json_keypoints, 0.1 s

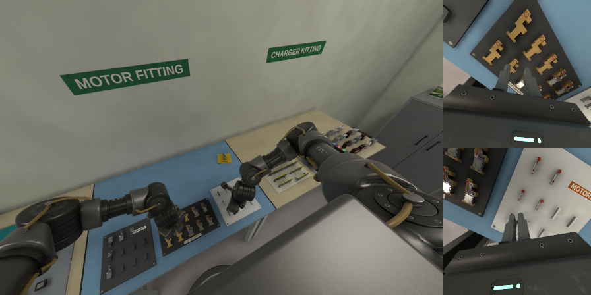R 389 -219 45, 19 16 -97, 63 -77 0, 6. L 405 52 49, 5 0 -100, 58 -81 3, 28. Base. Camera 123 -37 797, 63 -31 -71, -44 -90 0
{"right": {"points": [366.2, -237.6, 161.5, 380.8, -209.0, 45.2, 397.2, -228.9, 45.2]}, "left": {"points": [399.1, 52.2, 169.0, 419.3, 33.0, 49.8, 391.4, 71.9, 48.4]}, "base": [0.0, 0.0, 0.000]}

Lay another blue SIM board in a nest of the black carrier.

{"right": {"points": [371.2, -197.5, 164.4, 384.8, -169.1, 47.9, 401.7, -188.8, 48.0]}, "left": {"points": [421.2, 89.6, 168.8, 445.5, 78.8, 49.4, 403.2, 101.3, 48.3]}}
